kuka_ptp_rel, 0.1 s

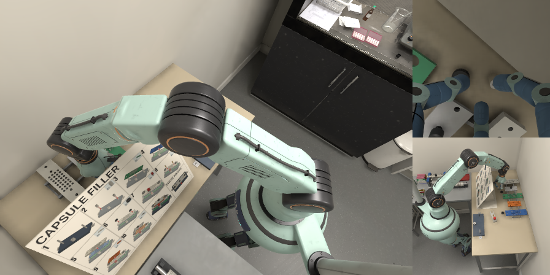R joints 19 45 78 5 55 -77, 543 -182 67, -6 6 -100, 58 82 1, 30, tips 0 -23 147, 20 12 146, -20 12 146. Torso joints 303. Base. Camera 335 93 812, -19 -45 -87, -98 17 13

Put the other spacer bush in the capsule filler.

PTP_REL {A1 -0.61, A2 0.75, A3 -0.24, A4 0.01, A5 -0.57, A6 0.56}
GRIP(30.3)
